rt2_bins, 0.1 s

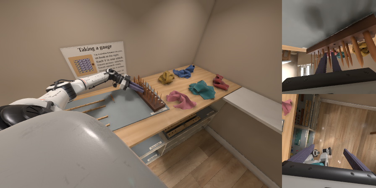R 274 -280 331, 15 3 -99, -29 -95 -8, 128. L 554 431 91, 54 -68 -50, 78 63 0, 18. Base. Head 42 41. Camera 132 57 545, 56 51 -66, 67 -74 0

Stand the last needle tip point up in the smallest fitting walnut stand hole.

0 128 128 128 128 128 128 0 125 131 130 128 128 128 219 128 128 128 128 128
